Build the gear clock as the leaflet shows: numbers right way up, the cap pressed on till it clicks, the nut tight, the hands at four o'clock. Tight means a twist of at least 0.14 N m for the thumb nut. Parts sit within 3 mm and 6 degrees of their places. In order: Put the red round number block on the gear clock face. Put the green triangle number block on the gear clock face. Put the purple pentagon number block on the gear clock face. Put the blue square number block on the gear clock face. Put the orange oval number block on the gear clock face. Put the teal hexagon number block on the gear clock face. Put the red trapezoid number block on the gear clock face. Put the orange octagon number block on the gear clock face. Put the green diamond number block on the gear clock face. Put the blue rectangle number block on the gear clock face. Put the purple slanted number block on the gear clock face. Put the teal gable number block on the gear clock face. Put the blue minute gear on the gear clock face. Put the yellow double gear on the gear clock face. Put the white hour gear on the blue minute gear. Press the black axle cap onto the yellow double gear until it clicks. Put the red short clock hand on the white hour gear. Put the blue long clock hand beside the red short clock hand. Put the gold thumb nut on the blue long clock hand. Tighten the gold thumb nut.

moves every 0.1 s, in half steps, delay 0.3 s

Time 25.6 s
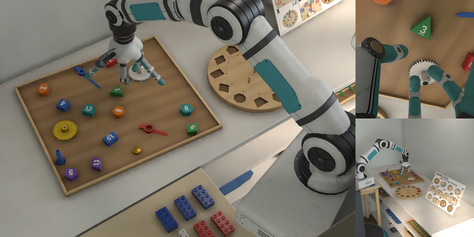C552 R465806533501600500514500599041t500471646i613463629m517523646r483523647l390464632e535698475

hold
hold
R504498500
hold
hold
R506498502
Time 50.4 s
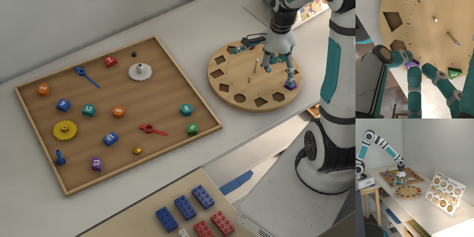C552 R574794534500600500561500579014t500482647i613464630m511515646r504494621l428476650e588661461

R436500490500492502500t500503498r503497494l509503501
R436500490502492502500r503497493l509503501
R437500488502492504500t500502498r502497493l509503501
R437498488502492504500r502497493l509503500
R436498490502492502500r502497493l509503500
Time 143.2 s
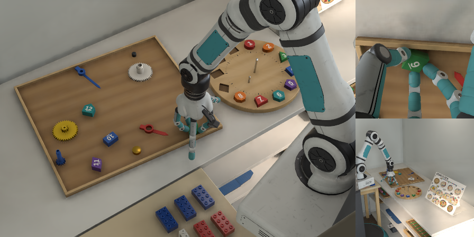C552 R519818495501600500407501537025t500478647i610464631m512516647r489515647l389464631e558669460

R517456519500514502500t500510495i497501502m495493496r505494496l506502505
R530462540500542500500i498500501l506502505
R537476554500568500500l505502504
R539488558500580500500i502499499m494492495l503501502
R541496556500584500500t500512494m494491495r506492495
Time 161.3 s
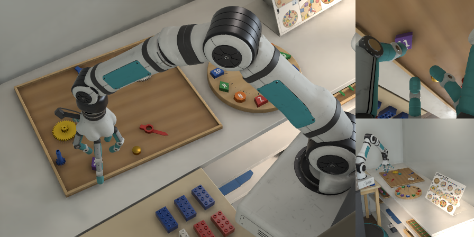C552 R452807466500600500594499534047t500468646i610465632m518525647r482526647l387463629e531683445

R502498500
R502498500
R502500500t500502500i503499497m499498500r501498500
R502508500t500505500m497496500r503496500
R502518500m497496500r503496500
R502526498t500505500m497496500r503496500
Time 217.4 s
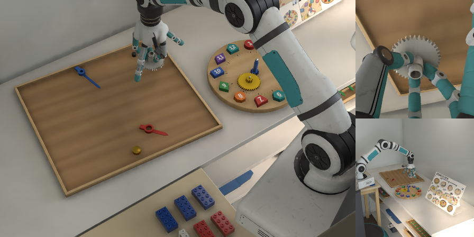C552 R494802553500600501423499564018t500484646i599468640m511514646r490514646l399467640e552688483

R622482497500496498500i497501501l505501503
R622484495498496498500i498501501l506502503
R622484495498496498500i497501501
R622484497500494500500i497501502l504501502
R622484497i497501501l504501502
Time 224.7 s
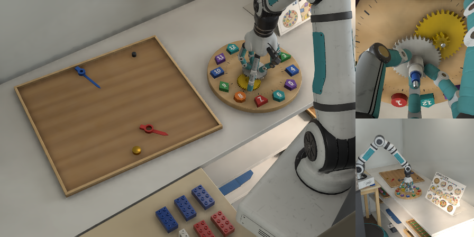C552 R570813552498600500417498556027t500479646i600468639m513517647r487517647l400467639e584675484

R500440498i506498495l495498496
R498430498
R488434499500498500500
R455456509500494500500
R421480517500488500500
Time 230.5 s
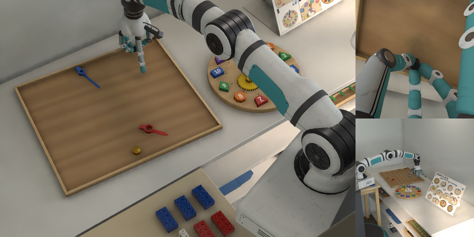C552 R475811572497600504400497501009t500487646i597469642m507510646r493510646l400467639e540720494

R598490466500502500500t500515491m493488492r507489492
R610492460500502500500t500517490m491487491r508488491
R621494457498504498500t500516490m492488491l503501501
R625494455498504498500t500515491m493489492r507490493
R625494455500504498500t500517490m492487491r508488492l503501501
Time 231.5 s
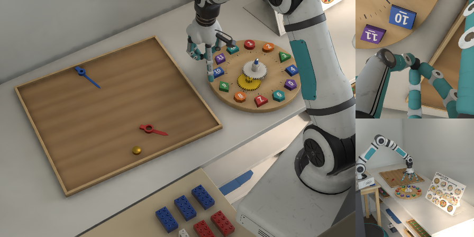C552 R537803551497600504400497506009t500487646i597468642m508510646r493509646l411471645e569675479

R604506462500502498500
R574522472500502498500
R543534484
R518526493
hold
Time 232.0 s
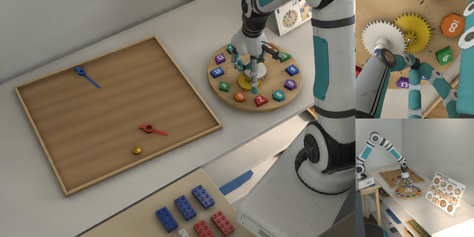C552 R563806541497600504400497509009t500487646i597468642m508510646r493509646l411471645e582667473

hold
hold
hold
Rm490484488r509487490
R500498500
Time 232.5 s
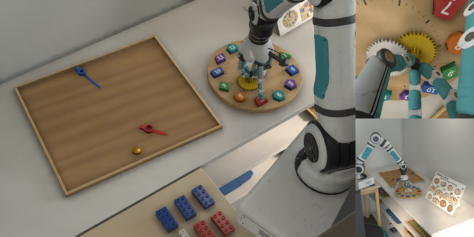C552 R564809541498600504400497509009t500487646i597468642m508510646r493509646l411471645e582668475

hold
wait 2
R500500500
R500502500
R500506500
R502508500
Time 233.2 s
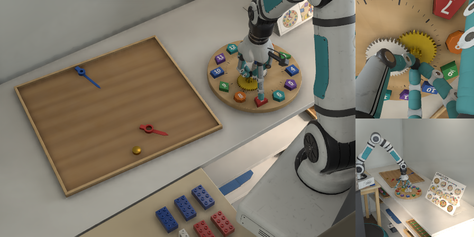C552 R564809541498600504400497509009t500487646i597468642m508510646r494509646l411471645e582669475

R502510498
R502510498
R500510498
R500510498
R502508498
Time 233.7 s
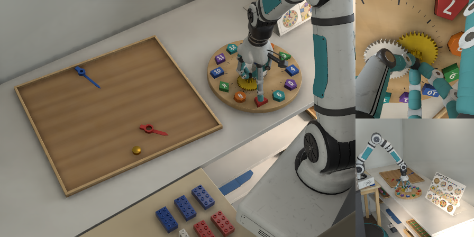C552 R564812541498600504400497509009t500487646i597468642m508510646r494509646l411471645e582670477

R502510498
R502512498
hold
hold
R500500500
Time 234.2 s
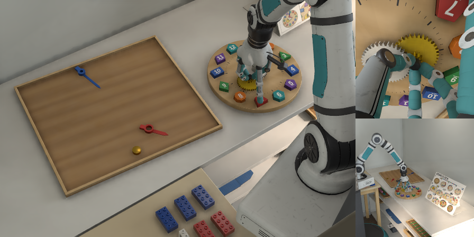C552 R564813541498600504400497509009t500487645i597468642m508510646r494509645l411471645e581671478

Rt501519487m489484488r508487491
hold
hold
R500498500
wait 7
Rt501516490m490486490r507490493
R500504498t500507496i501500499m496494496r503496497
R502508498t500499500i501500500m500500499r499500500
R502508498m500501500
Ri501499499m500501500r500501500
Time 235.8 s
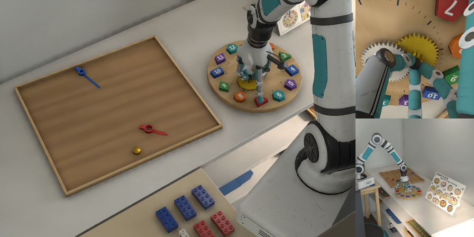C552 R564813541498600504400498509009t500487645i597468642m508510646r494509645l411471645e581671477

Rt500499500m501500500r500501500
Rt500498500i501500500m502502500r499502500l498500499
Rt500497500m503503500r497503500
Rt500497500i501500500m503504501r498502500
Rt500497500
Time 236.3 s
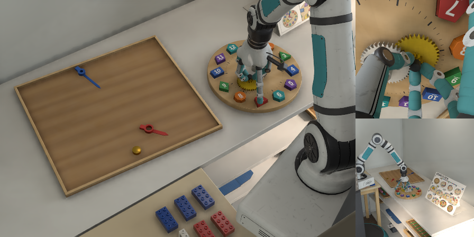C552 R564814541498600504400497509014t500485646i598468641m509512646r492511646l411471645e581671478

R500498498t500499500m500501500
R500478498i507498495r499502500l491497495
R500452498i509497493l487496493
R487444489500510500500t500500501i511496491r498502501l484495490
R463450476498522502500t500499501m500501501l487496490
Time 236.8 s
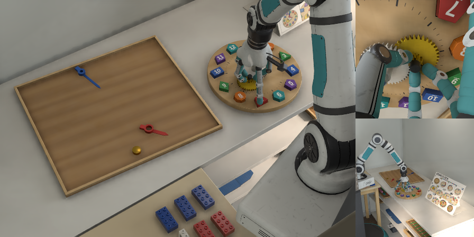C552 R564812541498600504400497509020t500481646i600468640m511515646r490514646l407470643e582670477

R432464462498538502500i506498495l491497493
R407478446498554500500i504499497l495498495
R397490440498564500500l497499497
R399494440498568502500i501500499
R403496442496570504500
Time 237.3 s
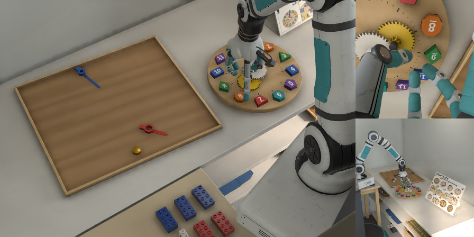C552 R550801533498600503407497536023t500481647i612464630m511516647r489515647l389464631e578665466

R405498444496570504500i502499498
R403500444498570502500
R401500444498572502500
R401500442498572502500
R397502440498572502500
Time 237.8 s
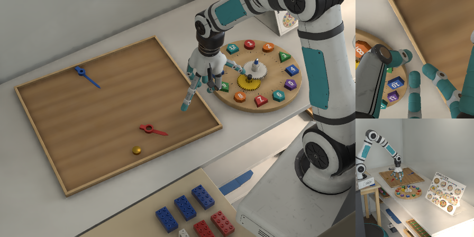C552 R523801517500600502449498586023t500481647i612464630m511516647r489515647l387464629e568665460

R395508440496572502500
R401518442498564502500
R415528451498552502500
R444540469498536502500
R475542485500522502500
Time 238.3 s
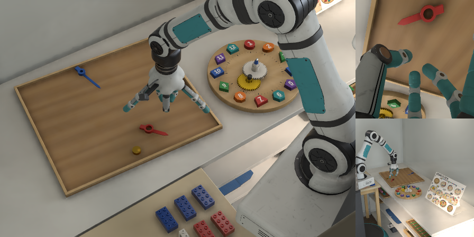C552 R492804499501600501518499598023t500481647i613463629m511516647r489515647l387464629e554670457

R492526496
R500506500
hold
hold
hold
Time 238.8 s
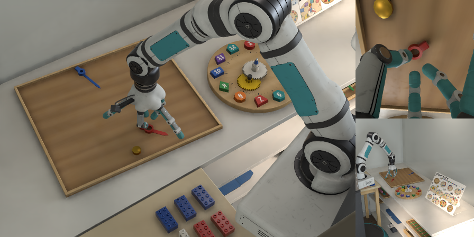C552 R486811496500600500532499595023t500481647i613463629m511516647r489515647l387464629e546675458

hold
hold
R504498502
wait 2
R502500500
R502508500t500496500m502502500r498503500
R504516500t500495500m503504500r497505500
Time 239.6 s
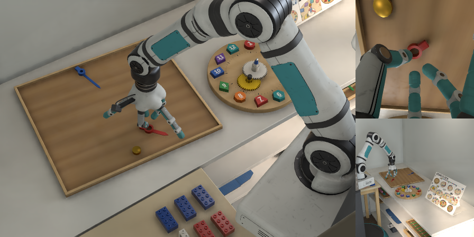C552 R486811496500600500531500595023t500481647i613463629m511516647r489515647l387464629e546675458

R504524500500498500500
R504530500
R502532500
R502526500
R504518500
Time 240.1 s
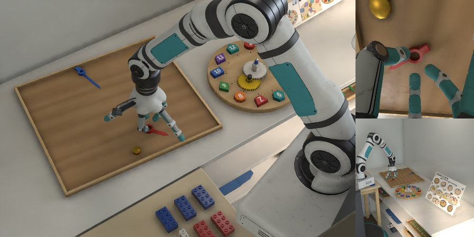C552 R486816496501600500531500595033t500476647i613463629m514520647r486520647l387464629e544677460

R502510500500498502500
hold
hold
Rt500502500m499498500r501498500
R504500500t500505500m497495500r503496500
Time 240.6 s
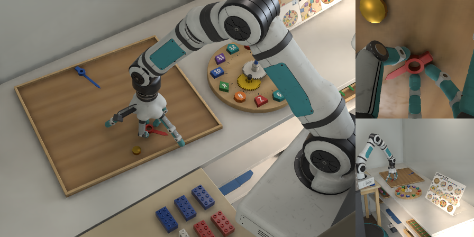C552 R486821496500600500530500595033t500476647i613463629m514520647r486520647l387464629e542680461

Rt500505500r503496500
Rt500505500m497495500r503496500
Rt500501500r500499500
Rt500504498i499500501m497496498r502496498l501500501
Rt500509495i496501503m495493495r505493495l503501503
Rt500512494i493502506m494491494r507491495l506502505
R502496498t500511494i494502505r506492495l506502505
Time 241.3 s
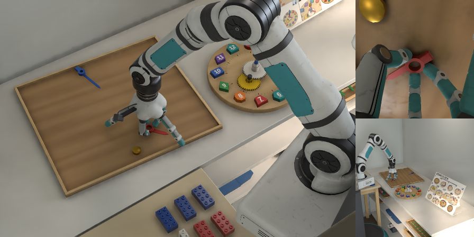C552 R486821497499600501530500595026t500480647i613463629m512517648r487517647l387464629e542680461

R504472500i494502505l506502505
R510444505i494502505l506502505
R527428518500498500500i494502505m494493495l506502504
R550428531498496500500i494502504l506502504
R573446548498492500500i497501502l507502504
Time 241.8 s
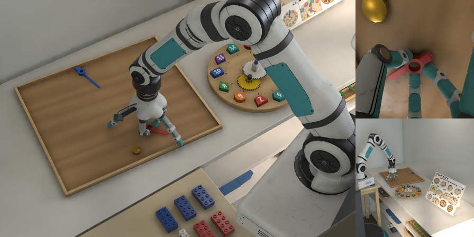C552 R487815497500600500530500595023t500481646i604466637m512515647r488516647l396466636e545676460

R593468560500490498500i498501501m494493496r506492495l507502504
R600480566500488498500i497501502l507502504
R602484566500488500500l506502503
R602486566500486500500i497501502l505502503
R602484566502486498500
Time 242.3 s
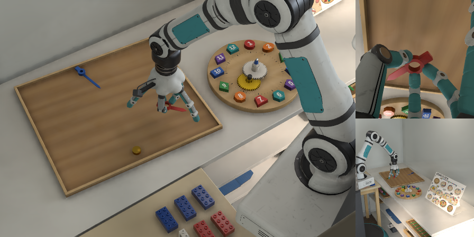C552 R505803508500600500523500597023t500481646i598468641m512516646r488516646l405469642e560668461

R602484566502486498500
R602484566500486498500
R602486566500486498500
R602486566500486498500
R602486566502488500500
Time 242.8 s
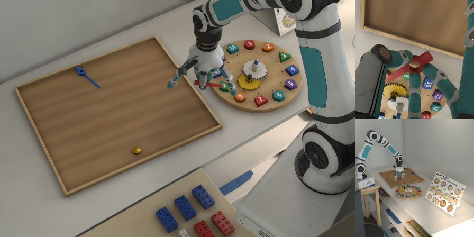C552 R532799527499600500510500599023t500481646i595469643m512516646r488516646l410471645e573665465

R598486566502488500500
R591492559500490498500
R579502551500492498500
R554518533
R529528518
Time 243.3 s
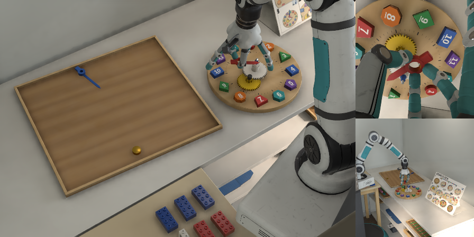C552 R560796545499600500498500600023t500481646i595469643m512516646r488516646l411471645e583667472

R512520507m493493496
hold
hold
hold
hold
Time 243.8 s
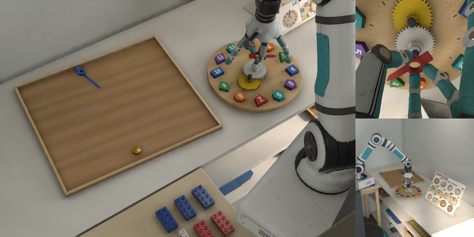C552 R570800552500600499495501600023t500481646i595469643m511516647r488516646l411471645e585670477

hold
R498498496
hold
hold
hold
R502500498502500500500
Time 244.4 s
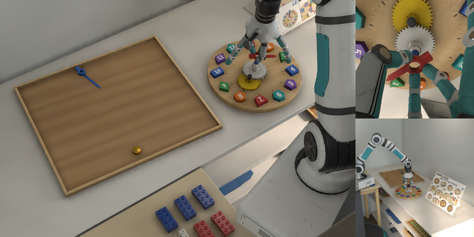C552 R570800552500600500495500600023t500481646i595469643m511516647r488516646l411471645e585670477

R502502496504502502500
R500504496
R500506498
R500510498
R502510498
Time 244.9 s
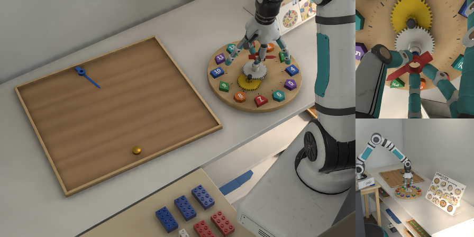C552 R570801551499600501496499600023t500481646i595469643m511516647r488516646l411471645e585670477

R502508498
R502508498m493493495r507492495
R500510498
R500510498
R502510498
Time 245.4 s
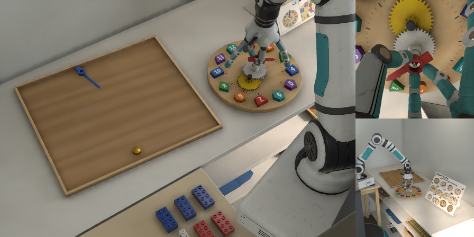C552 R570804551499600501496499600023t500481646i595469643m511516647r488516647l411471645e584671478

R502510498
R502508498
R500508498
R500510498
R500508498
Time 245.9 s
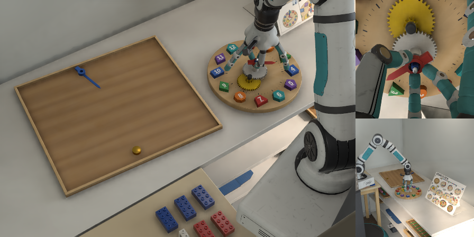C552 R570807551499600501496499600023t500481646i595469643m511516647r488516647l411471645e584672480

hold
R502500498
hold
hold
Rt500506497m496495497r505495497
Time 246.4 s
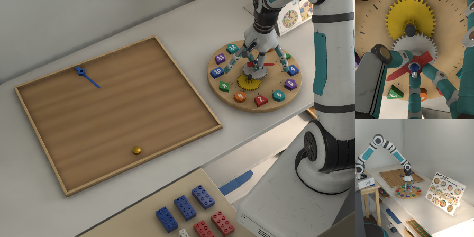C552 R570809551499600501496499600023t500481646i595469643m511516647r488516646l411471645e584673481

Rt500501499m499499499r501499499
Rt500499500m500501500r499500500
Rr499501500
R500498498m500501500
Rt500499500r500501500
Rt500496500m502503500r498503500
Rt500494500i507498495m503504500r497504500l490497495
Rt500496500i510497493m503503500r498503500l487496492
Ri510497493r499501500l487496492
R502490500i510497492l488496491
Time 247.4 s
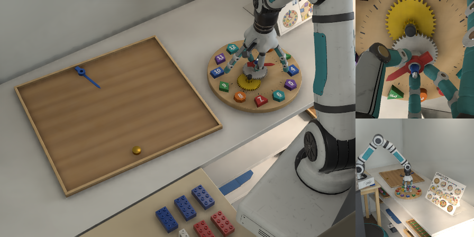C552 R570809551499600501496499600031t500477646i595469643m513519647r486519647l410471645e584673481

R502466500i508497493l489496491
R498446498502498500500i506498494l492497493
R486444497502492500500
R466456500502480502500
R432474504502460502500
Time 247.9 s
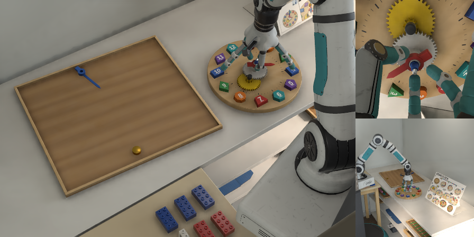C552 R570804552499600502496498600036t500474646i610464632m515521647r484521647l391465632e585670477

R401490506504440502500l499500499
R385498505508424502500i501500500
R382500505510416505500
R384502503510412505500
R387502505512410503500
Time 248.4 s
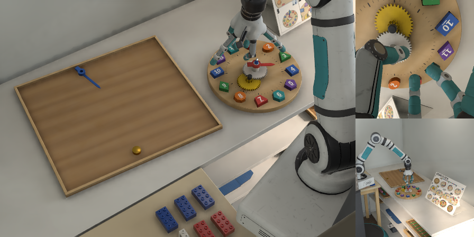C552 R552797552497600504460495592036t500474646i612463629m515521647r484521647l388464629e578670475

R391504506514410501500
R395502506514412501500
R398502504516412501500
R400502504518410499500
R402502504518410499500
